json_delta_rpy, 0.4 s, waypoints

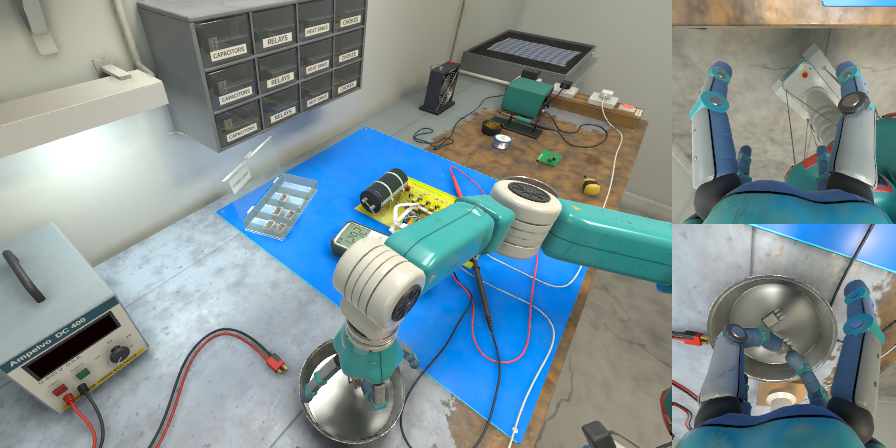R 608 -226 854, -1 1 -100, -21 98 1, 11, tips 0 -12 111, 79 0 120, 0 12 111, -79 0 120. L 353 -39 873, 0 0 -100, 0 -100 0, 126, tips 0 73 123, 73 0 123, 0 -73 123, -73 0 123. Camera 678 -16 1338, -9 -74 -67, -100 9 3

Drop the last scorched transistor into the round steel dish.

{"right": {"position": {"x": -0.1, "y": -0.2, "z": 0.0}, "grip": 0.15, "thumb": {"thumb_x": 0.0, "thumb_y": -4.9, "thumb_z": -0.2}, "index": {"index_x": 4.5, "index_y": 0.0, "index_z": -2.2}, "middle": {"middle_x": 0.0, "middle_y": 5.0, "middle_z": -0.1}, "ring": {"ring_x": -3.9, "ring_y": 0.0, "ring_z": -1.9}}, "left": {"rotation": {"roll": 0.0, "pitch": -0.1, "yaw": 0.0}}}
